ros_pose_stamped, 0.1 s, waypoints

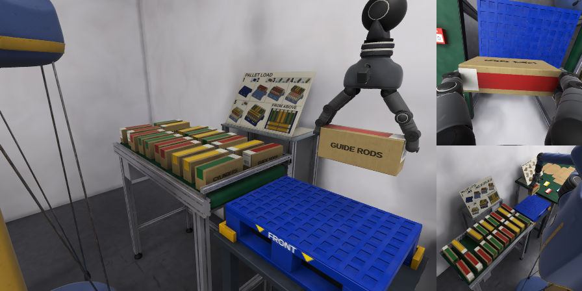R 298 -965 217, 0 1 -100, 40 92 2, 152, tips 0 -97 173, 15 100 172, -15 99 172. Base. Camera -343 -879 372, 87 39 -30, 41 -91 -2
pose: {position: {x: 0.2979, y: -0.9652, z: 0.2171}, orientation: {x: 0.205, y: 0.979, z: 0.008, w: 0.000}}
gripper: {position: 0.1523}
thumb: {thumb_x: 0.0000, thumb_y: -0.0974, thumb_z: 0.1726}
index: {index_x: 0.0152, index_y: 0.0995, index_z: 0.1721}
middle: {middle_x: -0.0152, middle_y: 0.0994, middle_z: 0.1721}
base: {forward: 0.0000, left: 0.0000, turn_left: 0.000}

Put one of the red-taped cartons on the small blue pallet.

pose: {position: {x: 0.2885, y: -0.9838, z: 0.2095}, orientation: {x: 0.218, y: 0.976, z: 0.001, w: -0.002}}
thumb: {thumb_x: 0.0000, thumb_y: -0.0670, thumb_z: 0.1825}
index: {index_x: 0.0152, index_y: 0.0734, index_z: 0.1817}
middle: {middle_x: -0.0152, middle_y: 0.0730, middle_z: 0.1816}
base: {forward: 0.0001, left: 0.0000, turn_left: 0.000}
